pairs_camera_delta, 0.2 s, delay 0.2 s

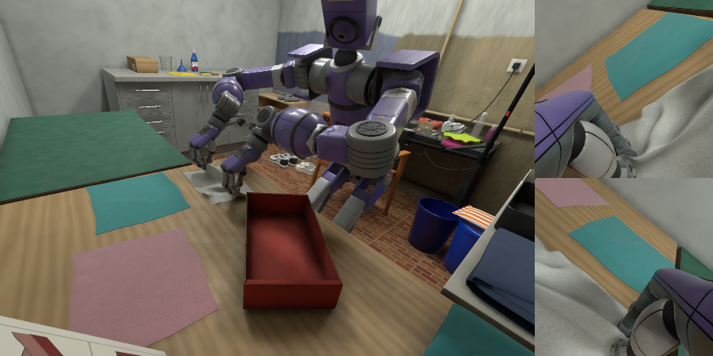R -218 -43 852, -9 88 46, -73 26 -63, 0, tips 14 35 125, 19 48 125, 4 49 126, -13 47 122. L -99 32 729, -9 88 46, 79 -22 57, 0, tips 14 -36 125, 21 -50 126, 5 -51 125, -13 -47 121. Base. Camera 406, 8 -88 -46

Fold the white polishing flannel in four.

R: position x=+13 y=-48 z=-17 rotation rx=+2.9 ry=+2.1 rz=-3.1 thumb thumb_x=+3 thumb_y=+20 thumb_z=-7 index index_x=+0 index_y=-11 index_z=-4 middle middle_x=+0 middle_y=-6 middle_z=-3 ring ring_x=+0 ring_y=+0 ring_z=+0 | L: position x=+14 y=-47 z=-18 rotation rx=+3.2 ry=+2.1 rz=-2.7 thumb thumb_x=+3 thumb_y=-20 thumb_z=-7 index index_x=-1 index_y=+12 index_z=-4 middle middle_x=-1 middle_y=+4 middle_z=-2 ring ring_x=+0 ring_y=-1 ring_z=+0 | base forward=+0 left=+0 turn_left=+0.0
